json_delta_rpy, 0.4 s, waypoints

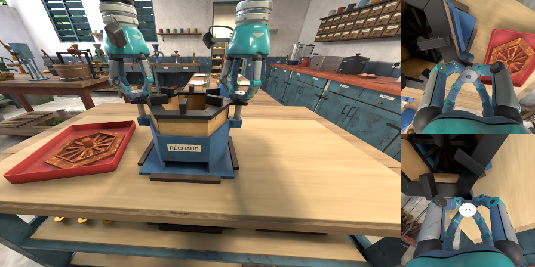R 485 -52 184, 0 0 -100, 35 -94 0, 21, tips 0 -18 121, 17 0 121, 0 17 121, -17 0 121. L 475 191 184, 0 1 -100, -93 37 1, 22, tips 0 19 121, 17 0 121, 0 -16 120, -18 0 121. Base. Head 6 32. Camera 166 9 270, 85 8 -52, 10 -100 0

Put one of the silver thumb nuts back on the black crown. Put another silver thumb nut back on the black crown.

{"right": {"position": {"x": -1.1, "y": 0.8, "z": -2.5}, "rotation": {"roll": 0.0, "pitch": 0.0, "yaw": -28.1}, "grip": 0.22, "thumb": {"thumb_x": 0.0, "thumb_y": -3.9, "thumb_z": 0.6}, "index": {"index_x": 4.0, "index_y": 0.0, "index_z": 0.5}, "middle": {"middle_x": 0.0, "middle_y": 4.2, "middle_z": 0.5}, "ring": {"ring_x": -4.1, "ring_y": 0.0, "ring_z": 0.5}}, "left": {"position": {"x": -1.6, "y": -1.0, "z": -2.2}, "rotation": {"roll": -0.1, "pitch": 0.1, "yaw": -28.2}, "grip": 0.23, "thumb": {"thumb_x": 0.0, "thumb_y": 4.2, "thumb_z": 0.3}, "index": {"index_x": 3.6, "index_y": 0.0, "index_z": 0.3}, "middle": {"middle_x": 0.0, "middle_y": -4.1, "middle_z": 0.4}, "ring": {"ring_x": -3.7, "ring_y": 0.0, "ring_z": 0.5}}, "base": {"forward": 0.1, "left": 0.0, "turn_left": 0.0}}
